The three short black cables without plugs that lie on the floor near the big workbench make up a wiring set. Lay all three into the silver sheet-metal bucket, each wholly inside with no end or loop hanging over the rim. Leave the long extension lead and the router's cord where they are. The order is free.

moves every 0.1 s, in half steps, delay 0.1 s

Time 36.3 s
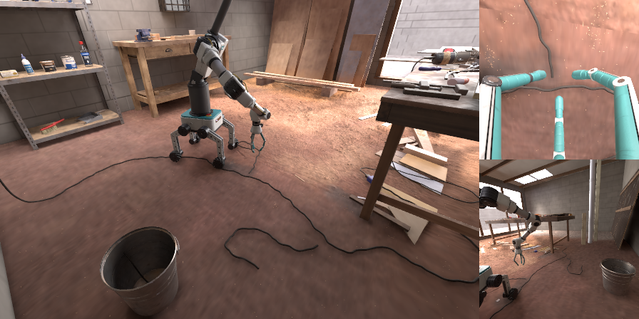C532 R525707619500600500558500419050t500468700i527516699m473516700e491574563

R465592495500422500500
R467586495500452500500
R474572497500476500500
R482546497
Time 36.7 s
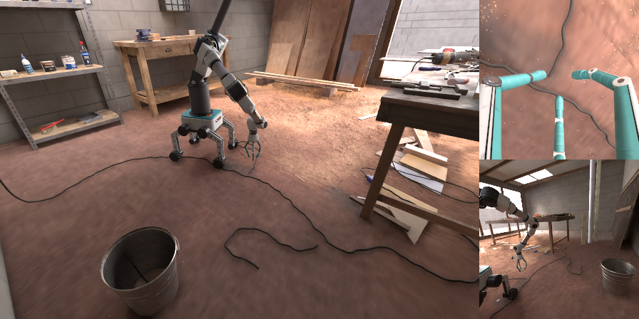C532 R518724618500600500587500451050t500468700i527516699m473516700e492581569

hold
hold
hold
hold
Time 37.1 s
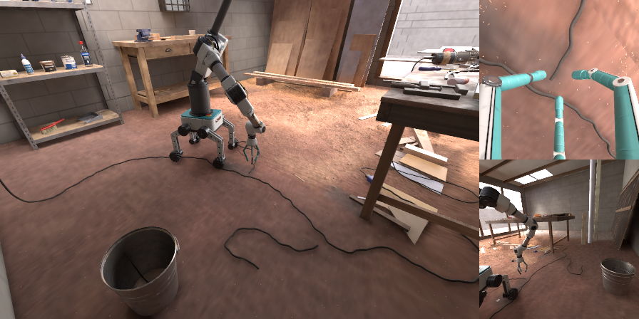C532 R518727617500600500588500452050t500468700i527516699m473516700e491583570

hold
hold
hold
R498496499
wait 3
R507524510
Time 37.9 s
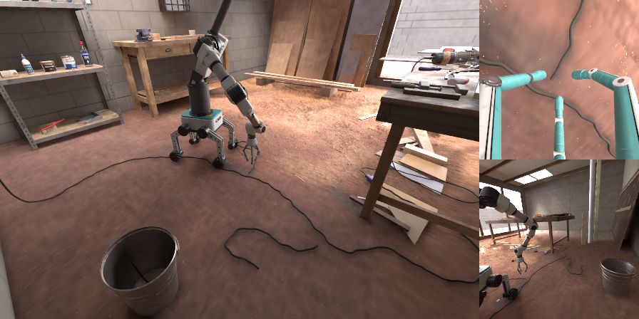C532 R517727617500600500588500452050t500468700i527516699m473516700e491582569

R514550521
R518574528500498500500
R518578526
R514572519499498498500
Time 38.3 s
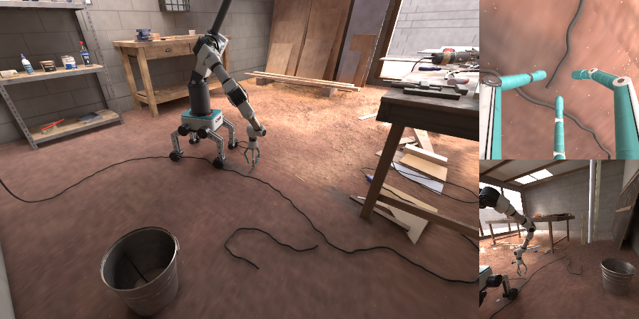C532 R520738621499600500588501452050t500468700i527516699m473516700e493590579

R507564510
R503550503
R501536502
R499520502
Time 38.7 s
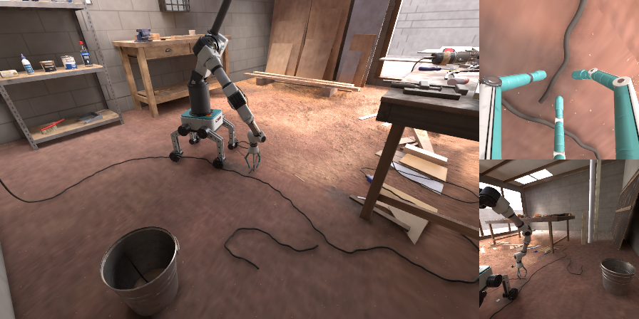C532 R521748622500600500588500453050t500468700i527516699m473516700e492598587

hold
hold
hold
hold
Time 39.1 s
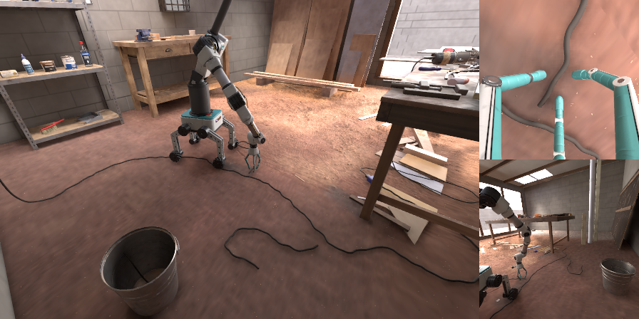C532 R521749622500600500588500453050t500468700i527516699m473516700e491599588

Rt500503500i498499500m503499500
Rt500506500i496497500m505498500
hold
Rt500506500i496497500m505497500
Rt500506500i496498500m505497500
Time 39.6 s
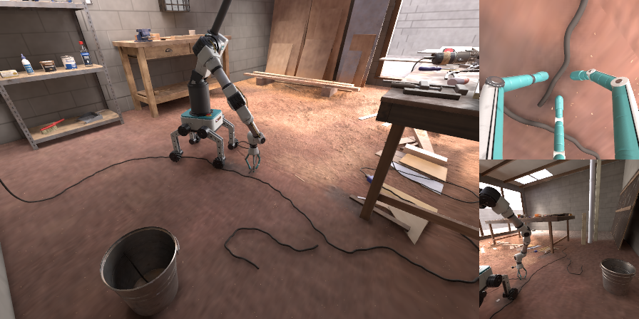C532 R521749622500600500588500453042t500474700i523513699m475515700e491598588

Rt500506500i496498500m505497500
Rt500506500i496498500
Rt500506500i496498500m506497499
Rt500506500i496498500m506497499
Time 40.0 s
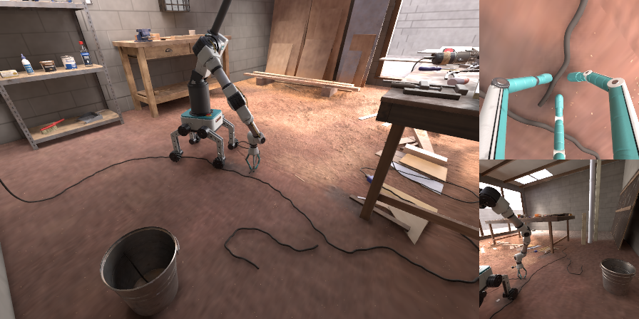C532 R521749622500600500588500453032t500481700i519511699m476514700e491598588

Rt500506499i496498500m506497499
Rt500506500i496498500m504497500
Rt500506500i496498500m504498500
Rt500505500i496497500m504497500
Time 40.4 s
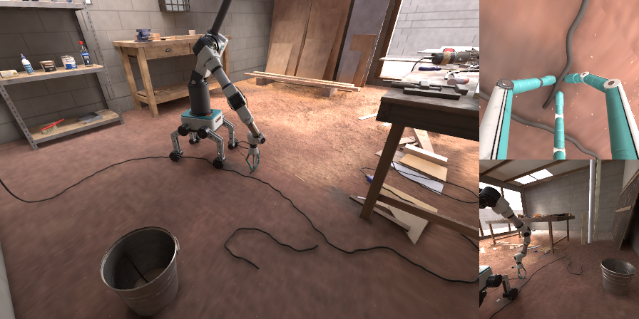C532 R521749622500600500588500453021t500487700i515509700m482511700e491598588

Rt500507500i495497500m505497500
Rt500508499i495496499
Rt500503499i494496499m506496499
Ri497498499m507495499
hold
Rm506495499
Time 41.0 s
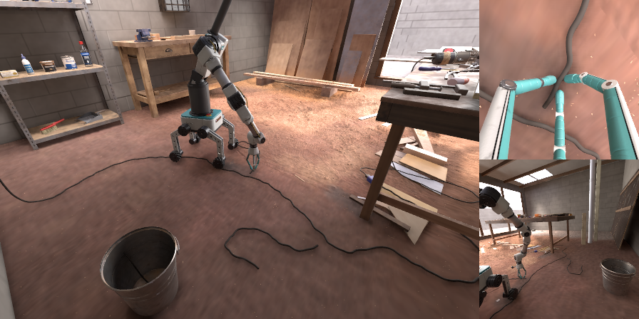C532 R521749622500600500588500453018t500487701i514508701m485509701e491598588

Rm507495499
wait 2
Rt500509497i492495497m510494496
Rt500521492i476486490m525485489
Rt500532485i463478480m539477479
Rt500535483i460475476m540475476
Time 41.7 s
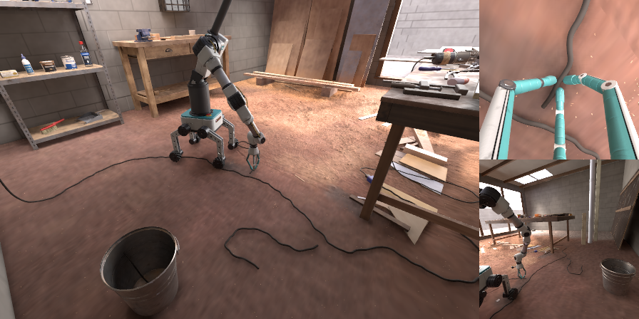C532 R521749622500600500588500453009t500489700i510508699m495507698e491598588

Rm534477479
hold
Rm531476480
Ri462477478m525477483
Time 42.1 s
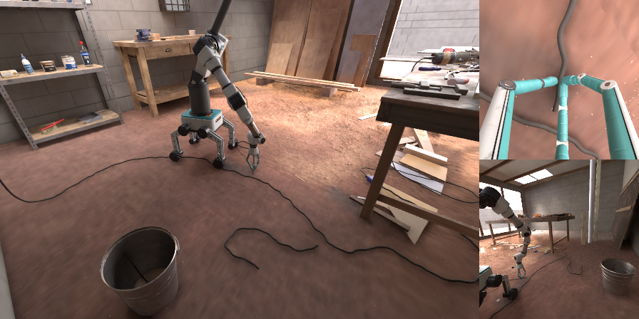C532 R521749622500600500588500452006t500490699i510506698m506505694e491599588

Rm521479484
hold
Rt500532485i462478479m522481485
Rt500522490i472484486m512487492
Rt500501497i493497496m491499501
R500496500t500487500i509506500m477508505
Rt500485501i511507501m473509506
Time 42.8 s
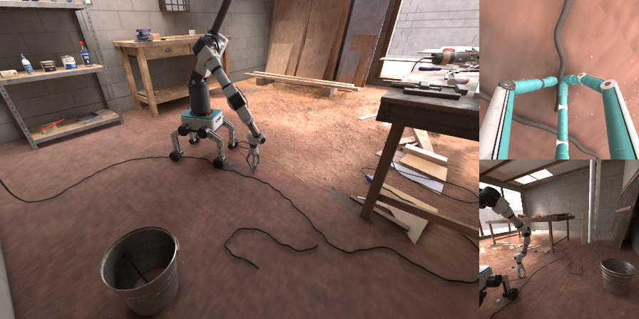C532 R521749622500600500588500452007t500488698i511506698m504505693e491599588

Rt500485502i514507502m474509506
Rt500495501i506503501m491502501
Rt500501500i501500500m499499500
hold
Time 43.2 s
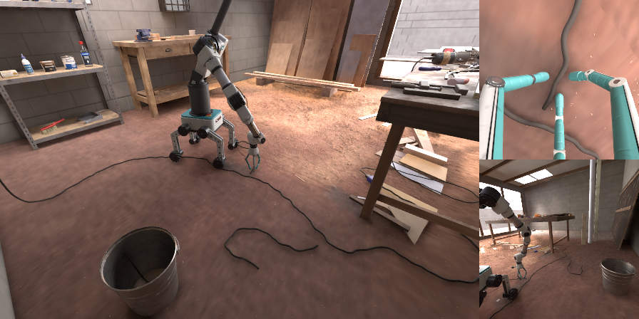C532 R521749622500600500588500453039t500474699i522513699m477513699e491599588

R502500499m502499500
R503502497i499500500
R504504499
hold
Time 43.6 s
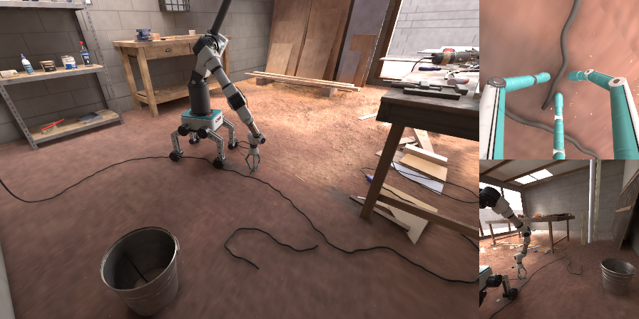C532 R522749622500600500588500453036t500475699i522511699m478511699e491599589

Rt500503500i497501500m503500500
Rt500505500i496500500m504499500
hold
hold
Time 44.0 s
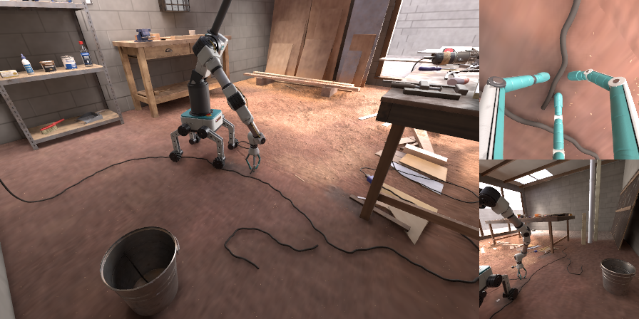C532 R522749622500600500588500453035t500475700i520511699m478511699e491599589

Rt500505500i496499501
Rt500506500i497498501
Ri496498500m501501500
Rt500507499i495497500
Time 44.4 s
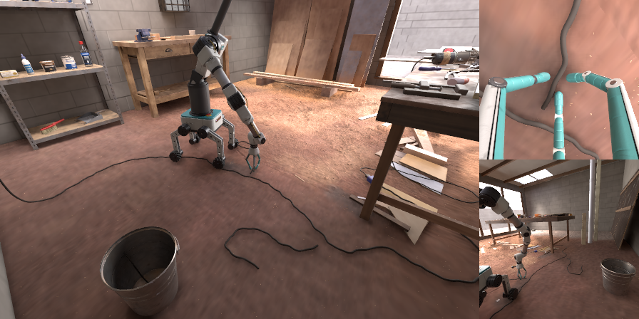C532 R522749622500600500588501453032t500475700i518510700m481511699e491599588

hold
Rt500507499
Rt500505500i495498500
Rt500505500
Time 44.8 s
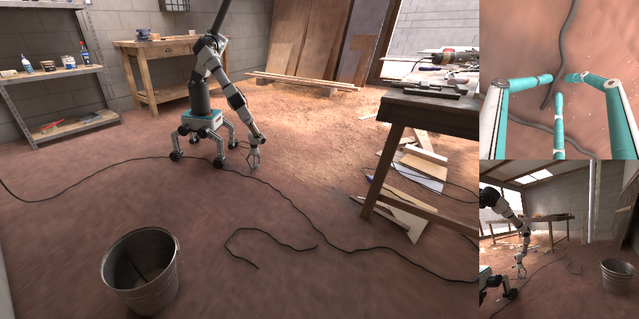C532 R522749622500600500588500453027t500481700i515509699m479511699e491599589

hold
R497504497t500506500i495497500
hold
Rt500507499
Rt500508499i494496499
Rt500508499
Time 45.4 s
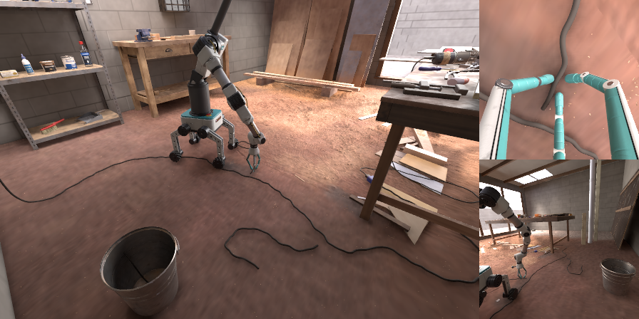C532 R523749622501600501588500453023t500487700i515508700m479512699e491599589

Rt500506500
Rt500506499
Rt500507499i494497499
Rt500507499
Ri498499499
Rt500508499i498498499
hold
Rt500504499i497497499m501498500
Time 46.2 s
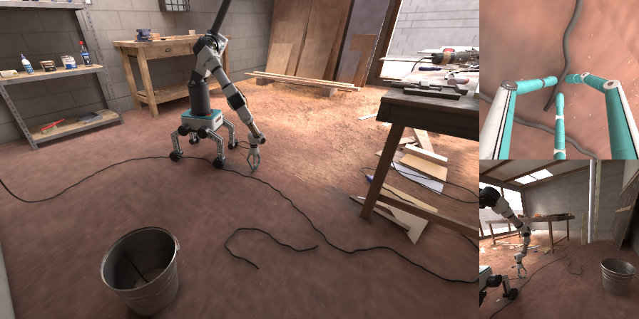C532 R522749623500600501588500453022t500490701i515510700m479514700e491599588

Rt500515494i482488493m516489495
Rt500527488i468480484m531480487
Rt500536482i458474476m540475479
Rt500535483i462475478m534478482
Rm528480484
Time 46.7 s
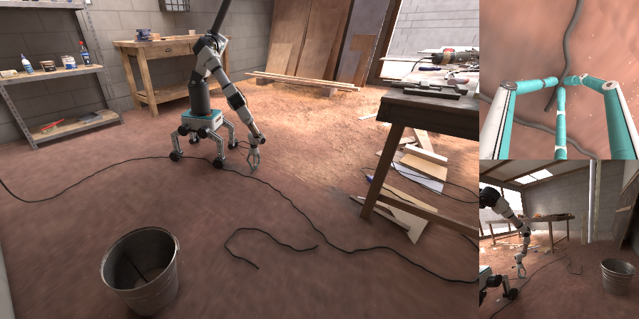C532 R522749623500600501588500453008t500492699i510509698m496509695e491599589

Rm525480486
Rt500534484
Ri462476479
Rt500534484m513485491
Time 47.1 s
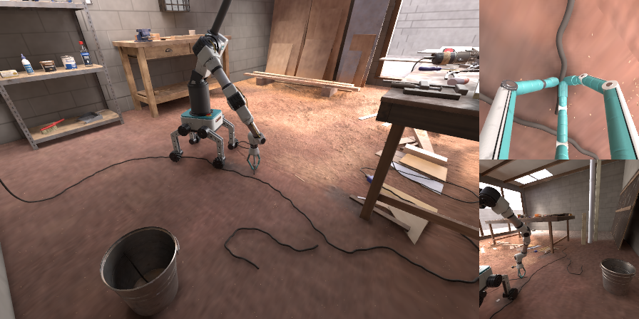C532 R522749622500600501588500452013t500495698i510510698m518490682e491599589

Rt500533484i461473478m501498500
R499500496t500531485i462474480m497501503
R499496496t500516492i477482489m486508509
R499492496t500491499i500495499m469518514
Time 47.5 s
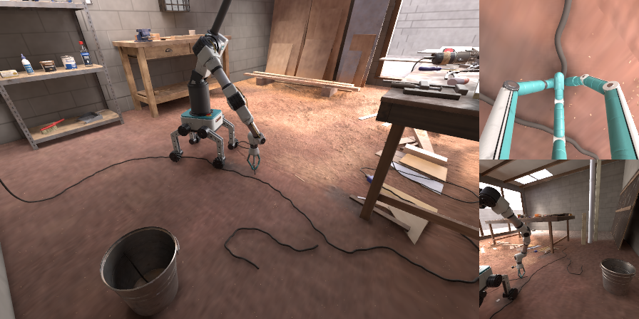C532 R522749622500600500588500452011t500495698i510510698m514492685e491599589

Rt500478501i513503501m462522514
Rt500477501i515506502m469517510
Ri518507503m472516508
Rt500496501i506503501m473515507
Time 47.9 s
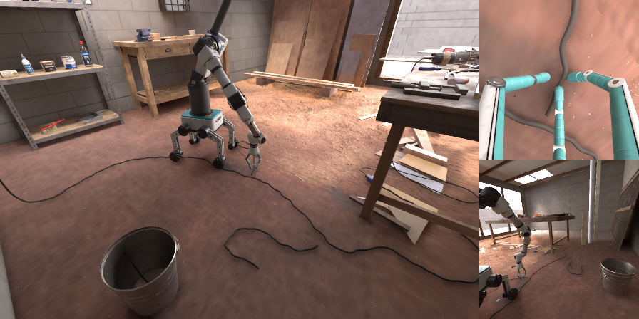C532 R522748623500600501588500453034t500470699i526515700m490505694e492598588

Rt500501500i500500499m471516507
Ri498499499m470517507
Rm469518507
R497496488498498501500t500497500i502502500m465521506
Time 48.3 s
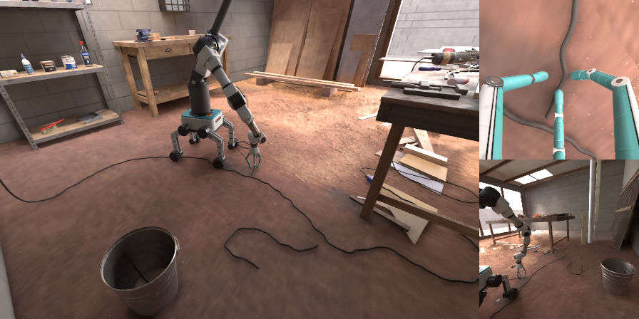C532 R522748623500600501588500453036t500472699i525514699m485508696e492598588

R496484485498494501500m463522506
R497472474498490501500t500497500m463522505
R497472461498486501500m471517502
R500476454498484501500m505497499
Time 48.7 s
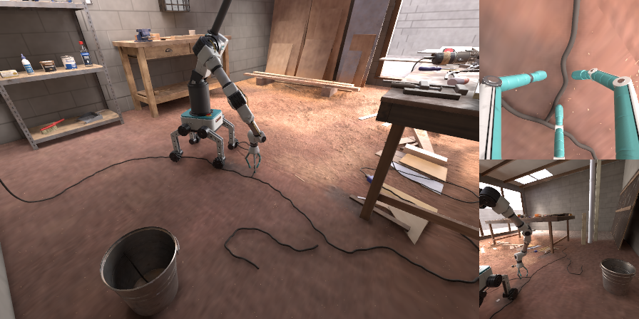C532 R522745619500600500590500457069t500468699i527516699m448530702e492595584

R498486451498484501500m521488498
R498492455498486501500m524486498
R500496471
R500496485
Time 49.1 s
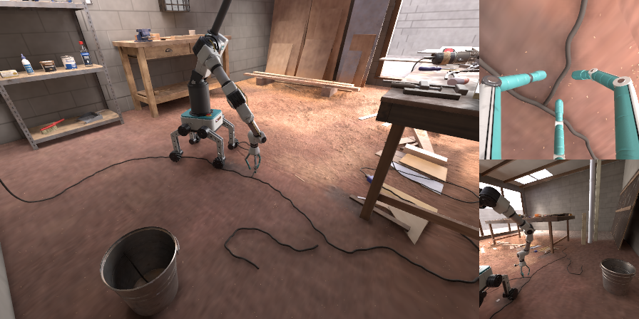C532 R522743612500600499594500465052t500468699i527516699m470517699e491593580

Rm502499500
hold
hold
R500504492500498500500
R501510481502494501500
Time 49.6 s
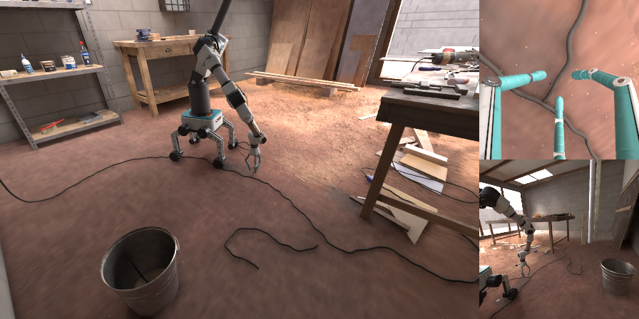C532 R522744611500600499594500465050t500468699i527516699m472516699e491593580

R502520477502492501500
R500526479502492499500
R499526490
R498522494
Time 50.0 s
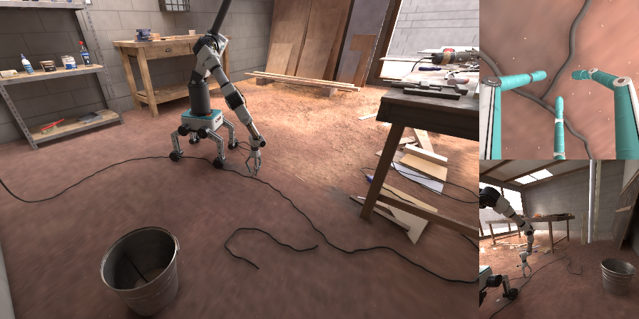C532 R523748607499600500595501470050t500468699i527516699m472516699e488596582

hold
R500504500
Rt500505500i497499501m504499501
hold
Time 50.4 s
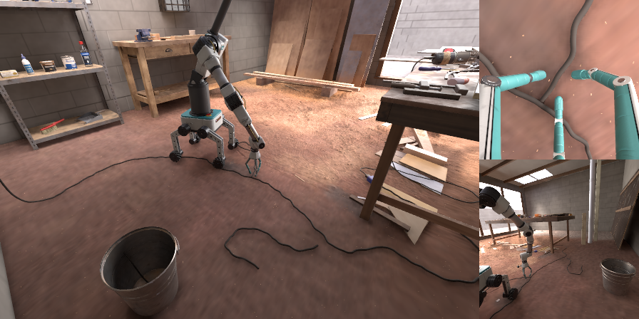C532 R523749607500600500595500470049t500469700i527515699m473515699e488597583

hold
Rt500505500i495499500m505499500
Rt500505500
hold
Rt500505500
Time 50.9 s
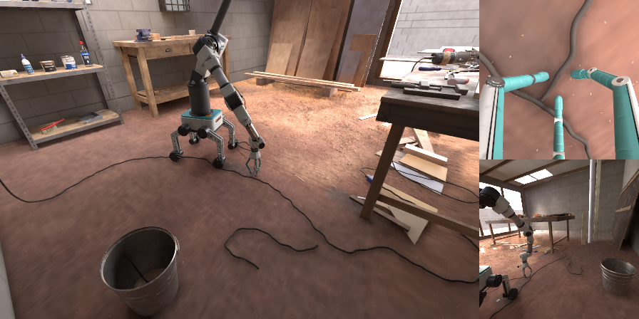C532 R523749607500600500595500470045t500474700i527515700m473515700e488597583

Rt500506500
hold
Rt500506499i499500500m501500500
Rt500507499m501500500
hold
Rm500500501
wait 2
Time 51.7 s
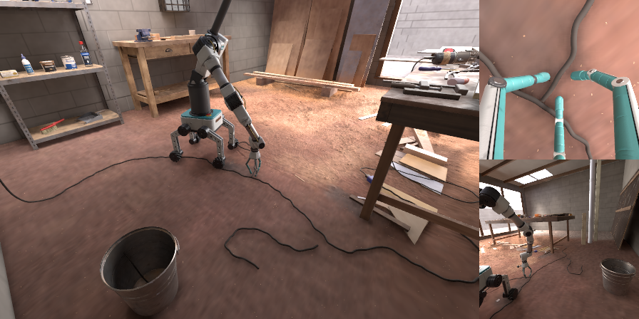C532 R522749607499600500595501470044t500476700i525515699m473516699e488597583

Rt500506499
Rt500506500
hold
Rt500505500m500501500
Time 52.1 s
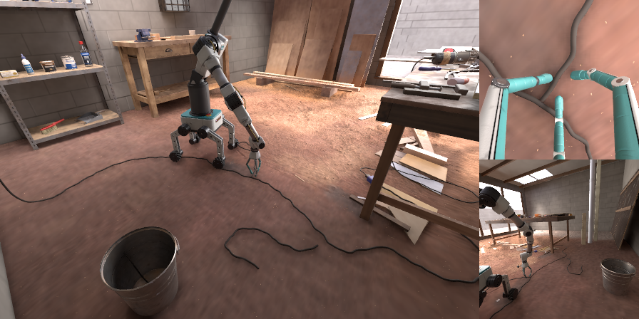C532 R523749607500600500595500470040t500481700i525514699m473515699e488597583

Rt500506500
hold
hold
Rt500506499
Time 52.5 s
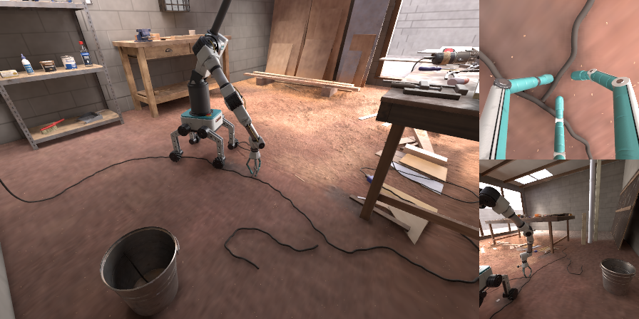C532 R522749607499600500595501470040t500482700i525515699m473516699e488597583

Rt500507499
hold
hold
hold
Rm499499500
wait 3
Rt500503499
Rt500513495i486491496m514491496
Rt500525490i471482489m530483490
Rt500532486i459476482m540477483
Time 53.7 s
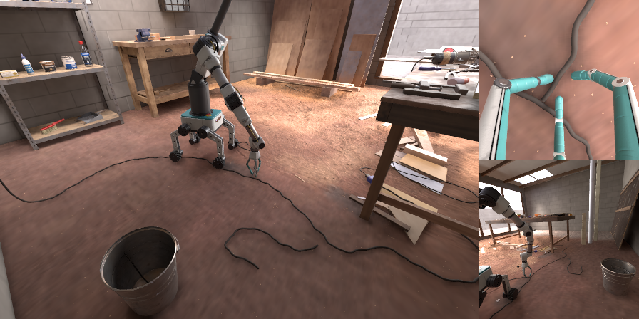C532 R523749607500600501595501470025t500490697i521512698m479512697e488598583

Rt500527489i467481485m535480485
Rt500527488m532481485
hold
Rt500527488i470481485m532480485
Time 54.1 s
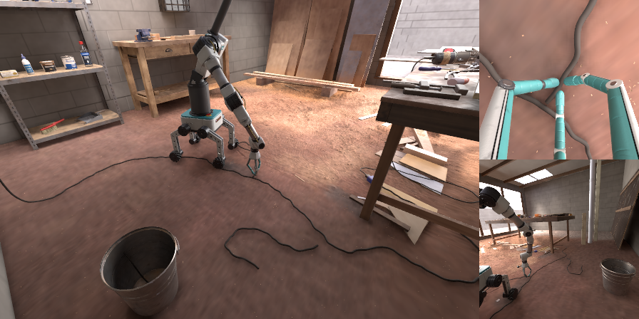C532 R523750607500600500595500470013t500493696i511509696m485510696e488598583

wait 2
R499478502
R499454502e517464470
R500422500e523440448
R500400500i470480485e521426436
R501380502
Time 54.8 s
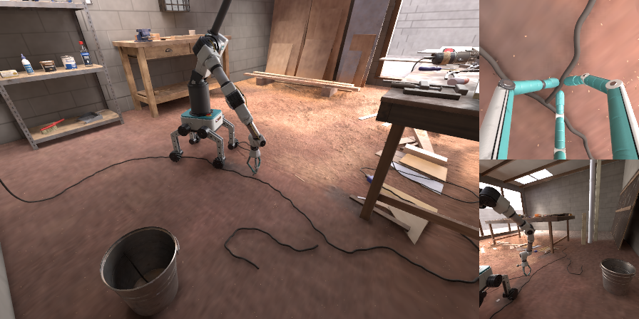C532 R523739607501600500595500470013t500493696i511509696m485510696e491589575

R504366505t500528488
R512356507
R520354511
R532356516i469479483m533480484
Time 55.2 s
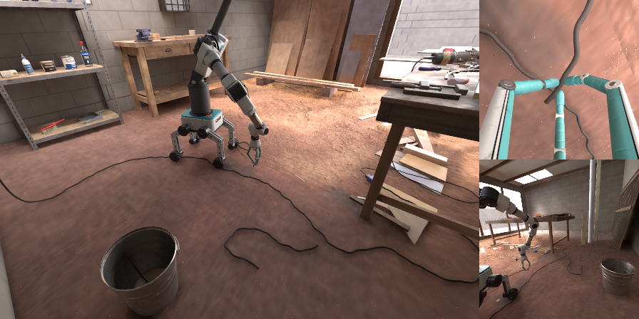C532 R525716608501600500595499470013t500494697i511510697m485510696e492573563

R540358522t500528487
R544358525e518424474
R544360523e519424480
R546360524
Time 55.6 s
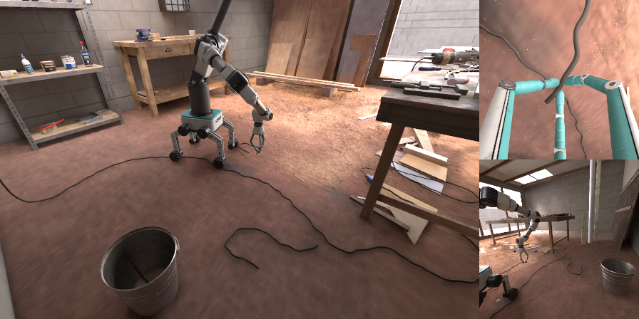C532 R531695611501600500595500470013t500494697i511510697m485510696e495558557

R546360522
R543358521
R541356520i469479483
R537356519e507430490
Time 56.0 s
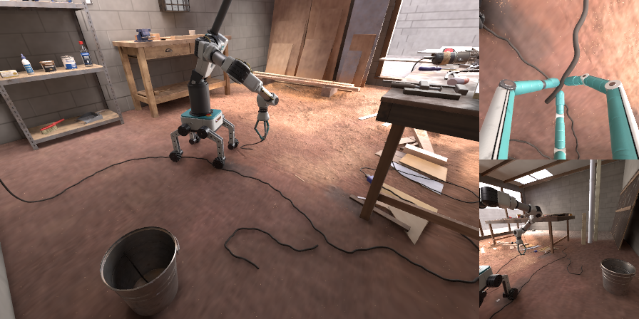C532 R539671615500600500595500470013t500494697i511510697m485510696e496546554

R532354518e506428492
R527354515t500529487m533481485e502428491
R522352512e495432491
R517352510t500530486i479481486e491434492
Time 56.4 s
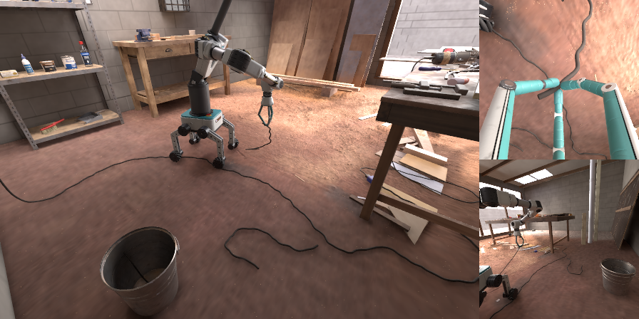C532 R545642618500600500595500470003t500495697i499506693m489506694e497532552

R513350509i481482488m530483487e488434493
R510350506t500530486e486434494
R505350505m531483487e484436494
R503350503e482438495
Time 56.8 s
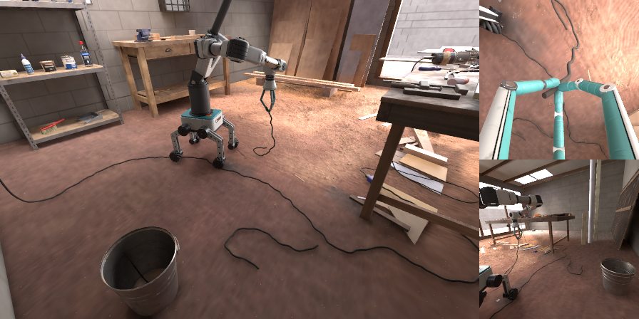C532 R547620619500600500595500470003t500494698i498506693m489505694e494520551

R501350502t500531486m531483486e480438497
R499350502i481482488e481440499
R499350502t500532485m532483485e485442504
R499350502e485442506
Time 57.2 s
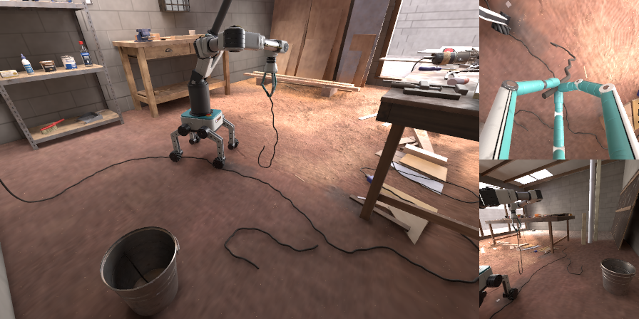C532 R547594619500600500595500470003t500495698i497506693m489506695e490509551

R501348502e486442508
R501350502e489440513
R501350502
R499350502
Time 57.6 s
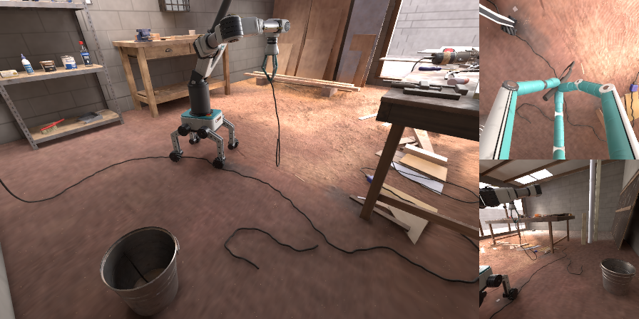C532 R548569619500600500595500470003t500495698i497506693m489506695e488498553

R499348502
R499350502e497444526
R499354502e498440530
R499362502e501444531
